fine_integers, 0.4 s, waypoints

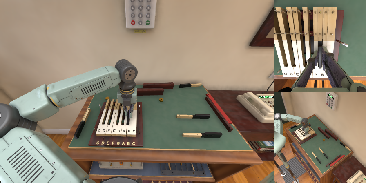R 581 -136 79, 1 1 -100, -41 -91 -1, 10. Base. Camera 234 -34 519, 71 -31 -64, -40 -92 0
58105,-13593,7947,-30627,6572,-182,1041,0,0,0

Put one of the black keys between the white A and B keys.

58105,-13587,7645,-30614,6568,-42,2555,-3,5,-1
